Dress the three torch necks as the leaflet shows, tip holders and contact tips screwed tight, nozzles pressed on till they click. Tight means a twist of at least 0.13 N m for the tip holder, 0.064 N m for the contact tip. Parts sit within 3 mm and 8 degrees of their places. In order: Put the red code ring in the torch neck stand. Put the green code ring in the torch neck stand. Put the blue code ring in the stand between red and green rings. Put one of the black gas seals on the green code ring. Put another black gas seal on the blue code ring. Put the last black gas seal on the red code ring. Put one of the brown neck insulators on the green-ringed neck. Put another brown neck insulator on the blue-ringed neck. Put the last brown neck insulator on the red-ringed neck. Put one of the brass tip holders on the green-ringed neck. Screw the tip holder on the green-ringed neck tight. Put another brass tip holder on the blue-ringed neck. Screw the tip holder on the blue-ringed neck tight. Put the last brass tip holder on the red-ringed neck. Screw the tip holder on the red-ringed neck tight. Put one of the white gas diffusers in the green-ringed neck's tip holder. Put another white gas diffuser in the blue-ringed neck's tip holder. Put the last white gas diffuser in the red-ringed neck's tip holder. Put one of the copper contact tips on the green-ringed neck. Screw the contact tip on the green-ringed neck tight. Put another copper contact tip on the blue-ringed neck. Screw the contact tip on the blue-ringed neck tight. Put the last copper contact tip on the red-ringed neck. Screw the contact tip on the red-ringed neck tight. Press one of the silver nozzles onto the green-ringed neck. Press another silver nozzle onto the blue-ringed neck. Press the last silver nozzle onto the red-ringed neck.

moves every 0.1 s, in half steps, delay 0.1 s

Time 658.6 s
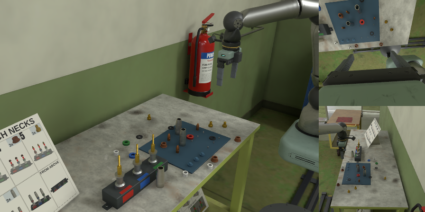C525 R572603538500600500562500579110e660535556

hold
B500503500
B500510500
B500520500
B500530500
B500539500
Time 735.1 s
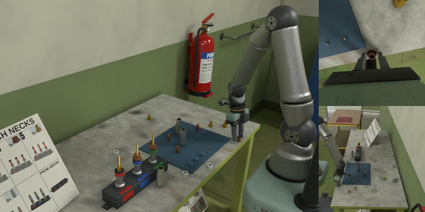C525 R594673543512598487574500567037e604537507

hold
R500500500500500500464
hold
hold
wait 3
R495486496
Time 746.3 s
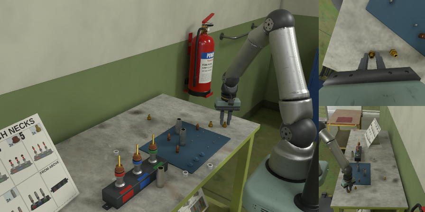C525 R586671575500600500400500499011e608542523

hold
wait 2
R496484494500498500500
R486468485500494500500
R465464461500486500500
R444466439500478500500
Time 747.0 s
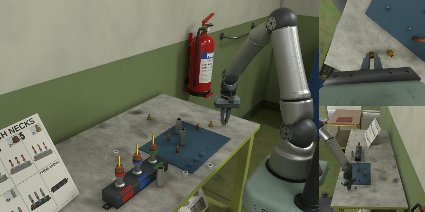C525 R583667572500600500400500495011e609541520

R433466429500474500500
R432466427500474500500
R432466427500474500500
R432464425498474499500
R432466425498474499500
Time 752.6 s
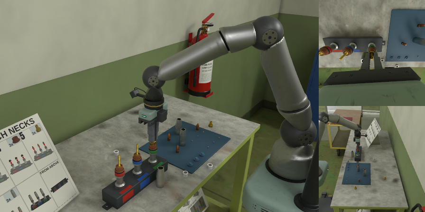C525 R500639482500600500563500578011e582542478

R500502500500610500500
R500502500500612500500
R500502500500610500500
R500502500500610500500e499504472
R500502500500610500500
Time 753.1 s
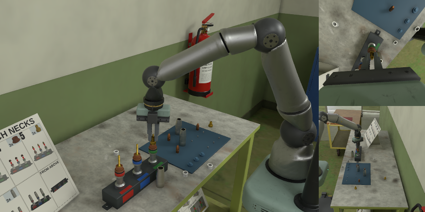C525 R500639482500600500598500483011e582543473

R500502500500596500500
R500502500500578500500
R500502500500546500500
hold
hold
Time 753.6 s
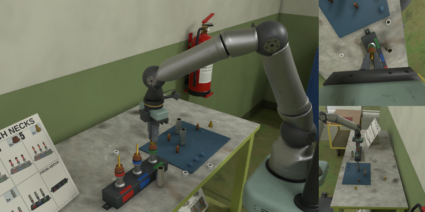C525 R500639482500600500557500418011e581544467

R500502500500500500513
hold
hold
hold
R499500502500494500500
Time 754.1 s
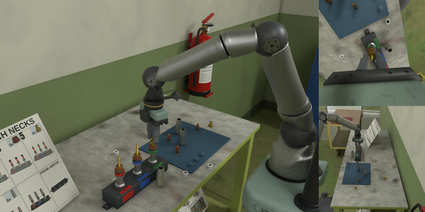C525 R500639482500600500556500417024e581544467

R499500502500466500500
R500498500500436500500
R501498498500412500500
R500500500500396500500
R499500502500392500500
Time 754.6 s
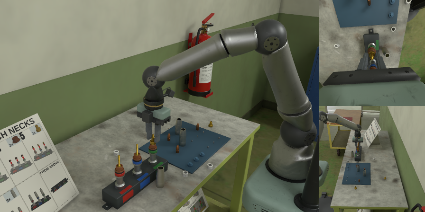C525 R500639482500600500586500449024e582543470

R500500500500392500500
R500500500500390500500
R500500500500390500500
R500500500500392500500
R500500500500392500500
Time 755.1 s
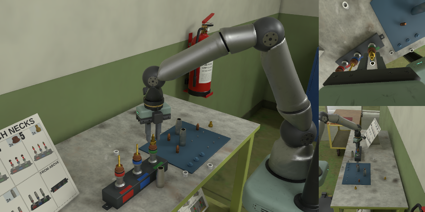C525 R500639483500600500587500550024e582542476

R500500500500392500500
R500500500500390500500
R500500500500390500500
R500500500500392500500e499500510
R500498500501392498500
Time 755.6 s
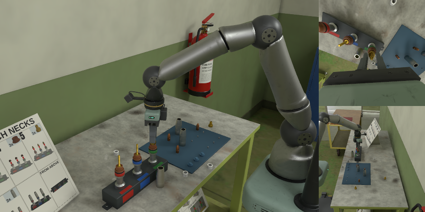C525 R500639482500600500500500600024e582542482

R501498498501390498500
R500500500500390500500
R500500500500392500500
R500500500500392500500
R500500500500392500500
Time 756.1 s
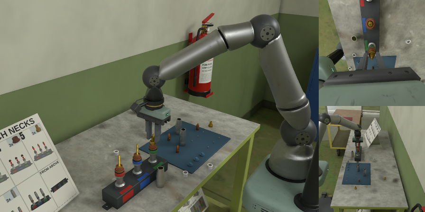C525 R500639482500600500413500549024e582542486

R502500501500392500500
R500502500500394500500
R500502500500404500500
R500500500500422500500
R500498500500452500500
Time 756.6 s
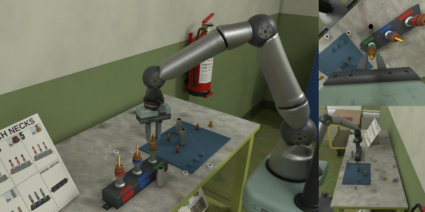C525 R500639482500600500412500453024e582543491

R499500502500480500476
R500500500500494500500
hold
R500500500500500500500
R500500500500506500500
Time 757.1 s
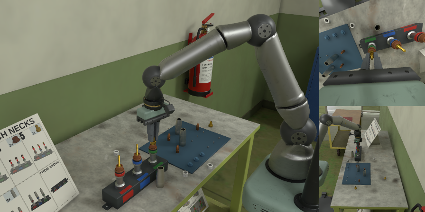C525 R500639482500600500425500434011e582543493

R500500500500532500500
R500500500500562500500
R500500500500586500500
R500500500500600500500
R500500500500604500500
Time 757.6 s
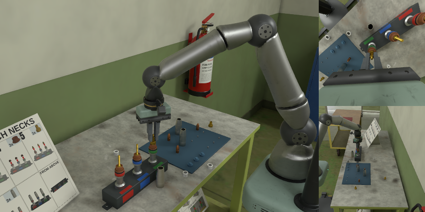C525 R500639482500600500404500471011e582543490

R500500500500604500500
R500500500500606500500e502498475
R500500500500606500500
R500500500500606500500
R500500500500606500500
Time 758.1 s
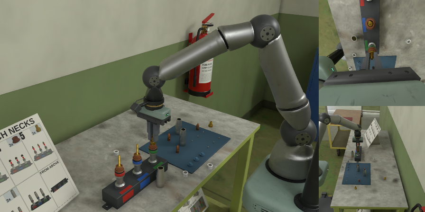C525 R500639482500600500425500566011e582542485

R500500500500606500500
R500500500500606500500
R500500500500606500500
R499500502500606500500
R499500502500606500500
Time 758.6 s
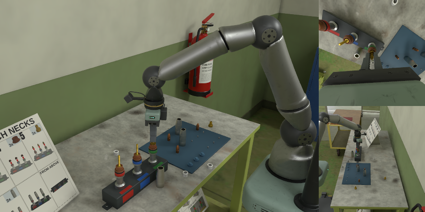C525 R500639482500600500518500598011e582542480

R499500502500604500500
R499500502500606500500
R499500502500606500500
R499500502500606500500e498502474
R499500502500606500500
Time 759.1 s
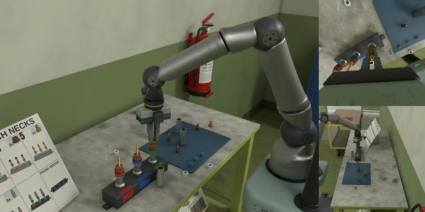C525 R500639482500600500593500536011e582542476

R499500502500606500500
R499500502500606500500
R499500502500606500500
R501500503501602498500
R501500503501592498500
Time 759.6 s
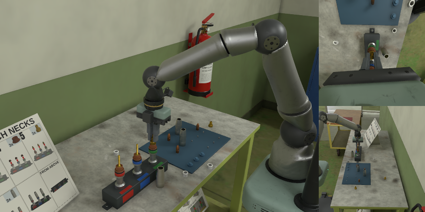C525 R500639482500600500579500439011e582543469

R501500503500576500500
R501500503502542501500
hold
R502500501501502498500
hold
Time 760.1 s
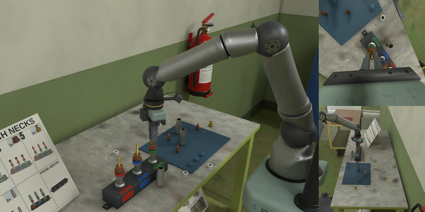C525 R500639482499600500536500407011e581544466

hold
R502500501500498500513
hold
R500500500
hold
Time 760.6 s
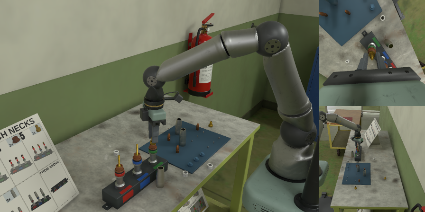C525 R500639482500600500535500406024e581544466

R500500500500494500500
R500500500500468500500
R500500500500438500500
R500500500500416500500
R500500500500402500500
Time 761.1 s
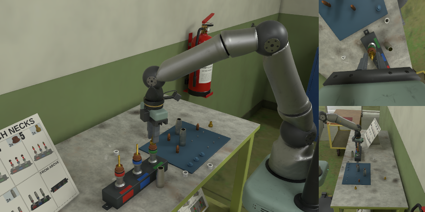C525 R500639482500600500557500418024e581543468

R500500500500396500500
R500500500500396500500
R500500500500394500500
R500500500500396500500
R500500500500396500500
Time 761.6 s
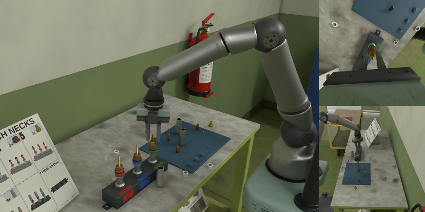C525 R500639482500600500600500503024e582543474

R500500500500396500500
R499500502500394500500
R500500500500394500500e501500511
R500500500500394500500
R501500498500396500500
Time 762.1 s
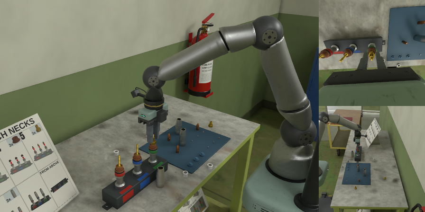C525 R500639483500600500550500586024e582542478

R499500502500396500500
R500500500500396500500
R500500500500396500500
R500500500500396500500
R500500500500394500500
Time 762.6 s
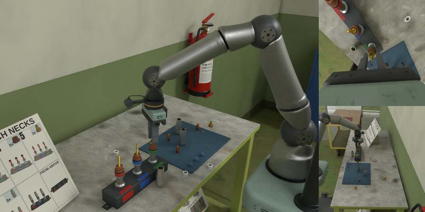C525 R500639482500600500454500589024e582542483

R500500500500394500500
R500500500502396501500
R500500500500396500500
R500500500500394500500
R500500500500396500500
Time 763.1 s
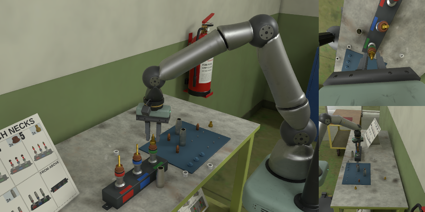C525 R500639482500600500400500507024e582542489

R501500498500410500500
R500500500500426500500e500500506
R500500500500454500500
R500500500500480500476
R499500502500494500500
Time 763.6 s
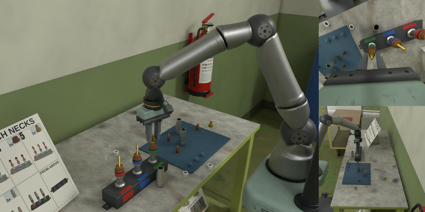C525 R500639482500600500423500436024e582543492

R500500500
hold
R500500500500506500500
R500500500500532500500
R500500500500562500500
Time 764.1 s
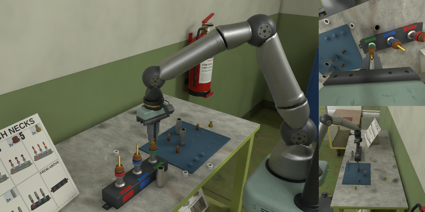C525 R500639482500600500424500436011e582543492

R500500500500584500500
R500500500500598500500
R500500500500606500500
R500500500500606500500
R500500500500606500500
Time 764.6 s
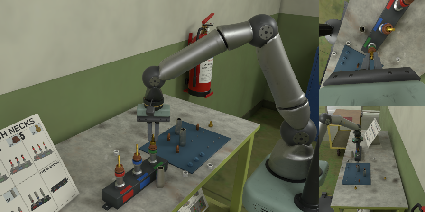C525 R500639482500600500401500512011e582542488

R500500500500606500500
R500500500500606500500
R500500500500604500500
R500500500500604500500
R500500500500606500500
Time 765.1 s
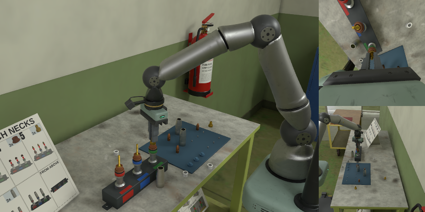C525 R500639482500600500458500591011e582542483

R500500500500606500500
R499500502500606500500
R499500502500606500500e497502476
R499500502500606500500
R499500502500606500500
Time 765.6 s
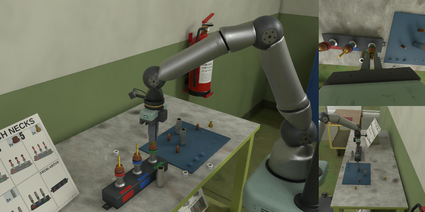C525 R500639482500600500555500583011e582542478

R499500502500606500500
R499500502500606500500
R499500502500606500500
R499500502500606500500
R499500502500606500500
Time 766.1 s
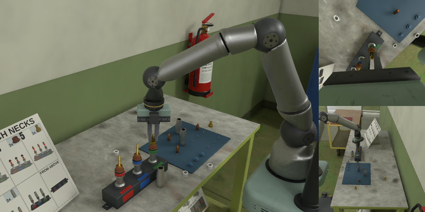C525 R500639482500600500600500496011e582543473

R499500502500606500500
R499500502500604500500
R501500503500592500500
R501500503500574500500
R501500503500542500500
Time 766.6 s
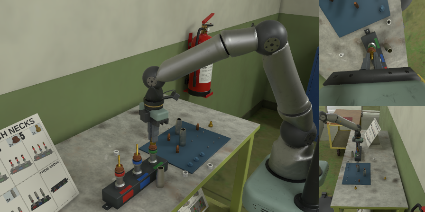C525 R500639482500600500553500415011e581544468

R502500501500514500500
hold
hold
R502500501501498498521
hold
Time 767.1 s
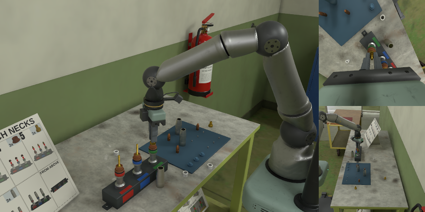C525 R500639482500600500535500406011e581544467

R500500500
hold
R500502500500494500500
R500502500500466500500e500500500
R500502500500436500500
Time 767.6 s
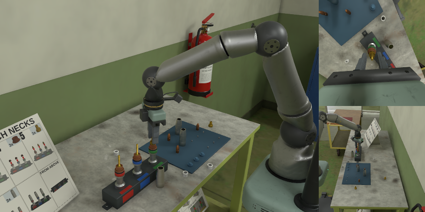C525 R500640483500600500540500409032e581544467

R500502500500412500500
R500502500500396500500
R500502500500390500500
R500502500500390500500
R500502500498390499500
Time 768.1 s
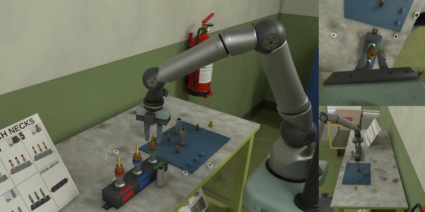C525 R500640482500600500597500477032e581543471

R500502500498390499500
R500502500500390500500
R500502500500390500500
R500504500500390500500
R500504500500390500500
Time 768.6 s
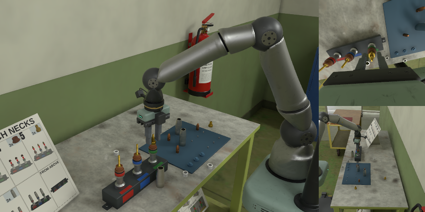C525 R500641482500600500567500574032e581543477

R500502500500390500500
R500502500500390500500
R500502500500390500500
R500502500500390500500e498502512
R500504500500390500500
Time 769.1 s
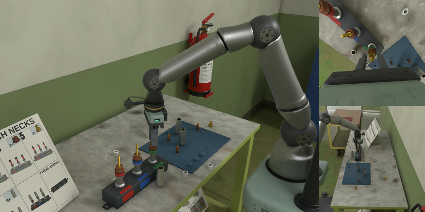C525 R500642482500600500468500595032e581542483

R500502500500392500500
R499502502500404500500
R500502500500420500500
R501502498500452500500
R500500500500480500469
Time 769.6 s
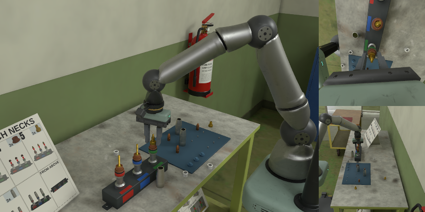C525 R500642482500600500406500535032e581543487

hold
hold
R500500500500500500500
R500500500500504500500
R500500500500532500500
R500500500500562500500
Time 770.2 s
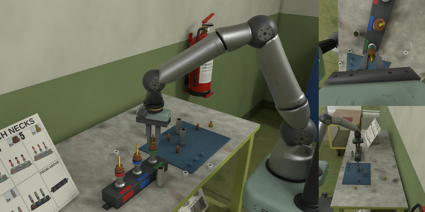C525 R500642482500600500406500535019e581543488

R500500500500584500500
R500500500500600500500
R500500500500604500500
R500500500500604500500
R500500500500604500500
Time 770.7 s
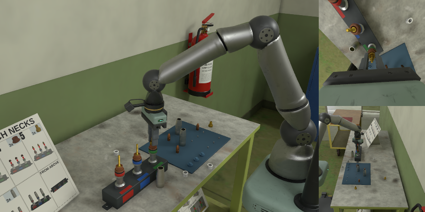C525 R500642482500600500467500594019e581543484

R500500500500606500500
R500500500500606500500
R499500502500604500500
R499500502500604500500e498502474
R499500502500604500500
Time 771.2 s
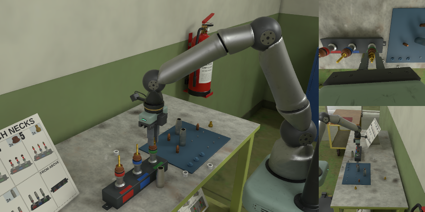C525 R500642482500600500563500578019e581543479

R500500500500604500500
R499500502500606500500
R499500502500606500500
R499500502500606500500
R499500502500604500500
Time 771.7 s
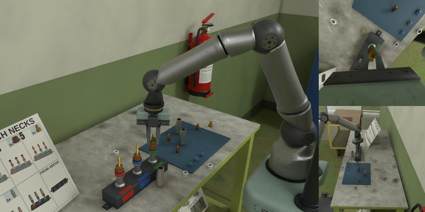C525 R500642482500600500599500487019e581543472

R499500502500602500500
R499500502500592500500
R499500502500574500500
R500500500500544500500
hold
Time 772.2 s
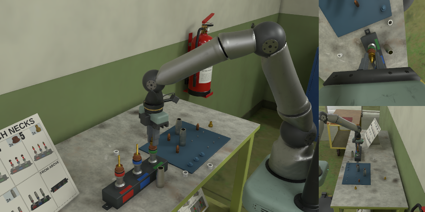C525 R500642482500600500558500419019e580544467

hold
hold
R499500502500502500514
hold
R500500500
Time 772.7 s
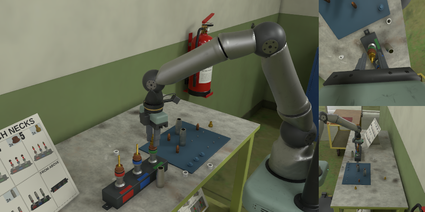C525 R500642483500600500556500417033e580544467

hold
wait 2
R503484503500496500500
R509468511500488500500
R526474536500466500500
R544492559500442500493
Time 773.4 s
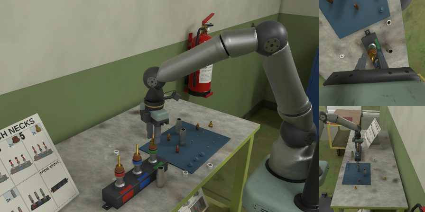C525 R501639484500600500559500419033e582543468

R555506575500426500500
R561516582500418500500
R563522584500414500500
R563520584500414500500
R561520583501416498500
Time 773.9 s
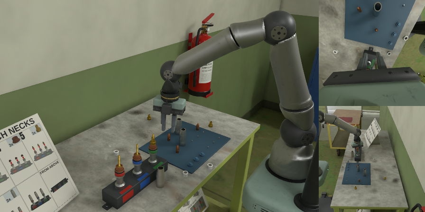C525 R516641504499600500597500476026e591538479

R563522584501416498500
R563522584500414500500
R563520584500414500500
R563520584500414500500
R561520583502414501500
